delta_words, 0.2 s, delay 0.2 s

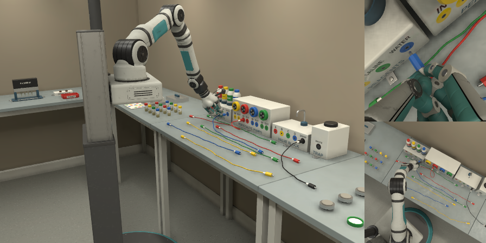R 199 525 1985, 54 83 18, -75 56 -35, 19, tips 0 30 92, 9 -2 148, -4 -8 129, 7 -12 111, -9 -3 148. Base. Camera 578, -1 27 96, 100 3 0

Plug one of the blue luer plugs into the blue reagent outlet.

R right 9 away 4 tipnear 1 tipright 1 open 4t500498506i492500496m495497493r503498493l508502496 B500500500
